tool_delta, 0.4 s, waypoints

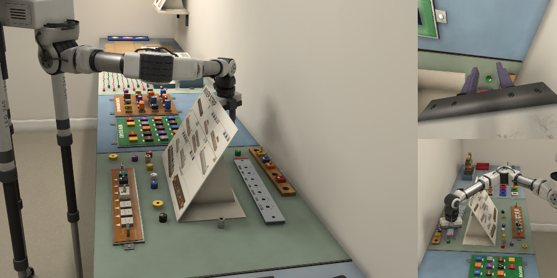R 93 583 1529, 9 99 5, 82 -11 57, 40. Base. Camera 670, 2 39 92, 100 -4 0

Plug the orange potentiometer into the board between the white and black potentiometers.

R354498502496497536500 B500500500
